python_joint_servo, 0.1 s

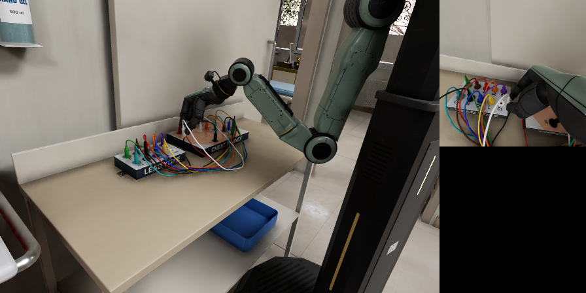R joints -53 1 132 -12 -92 50, 378 382 119, -6 41 -91, 99 11 -1, 0, tips 17 43 148, 22 68 151, 8 54 76, -13 52 68. Torso joints 608. Base. Camera -378 748 424, 76 -51 -40, -52 -85 9
arm.servo_j([-0.929, 0.019, 2.305, -0.206, -1.604, 0.876])
arm.gripper.move(0.000)
arm.move_thumb(0.017, 0.043, 0.148)
arm.move_index(0.022, 0.068, 0.151)
arm.move_middle(0.008, 0.054, 0.076)
arm.move_ring(-0.013, 0.052, 0.068)
torso.move(0.608)
base.move(0.000, 0.000, 0.000)

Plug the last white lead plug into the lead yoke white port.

arm.servo_j([-0.961, -0.028, 2.243, -0.318, -1.468, 1.139])
arm.move_thumb(0.020, 0.056, 0.145)
arm.move_index(0.024, 0.055, 0.146)
